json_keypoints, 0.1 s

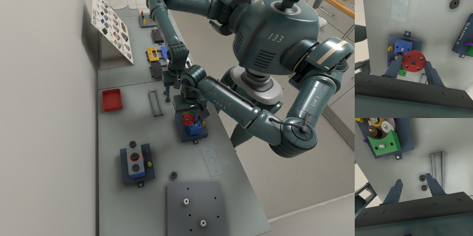R 391 -120 107, 0 0 -100, 94 -34 0, 59. L 441 38 141, 0 0 -100, 94 -35 -1, 56. Base. Camera 713 321 711, -35 -44 -83, -82 56 4
{"right": {"points": [390.2, -119.8, 227.1, 353.4, -106.1, 106.9, 428.1, -133.1, 107.2]}, "left": {"points": [441.4, 37.3, 261.0, 476.4, 24.5, 140.8, 405.2, 51.1, 141.2]}, "base": [0.0, 0.0, 0.000]}

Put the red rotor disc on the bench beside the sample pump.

{"right": {"points": [385.3, -73.6, 253.0, 348.3, -59.8, 132.9, 423.0, -86.9, 133.1]}, "left": {"points": [488.6, 57.2, 246.6, 519.7, 46.2, 126.5, 457.5, 69.3, 126.7]}, "base": [-0.2, -0.1, 0.000]}
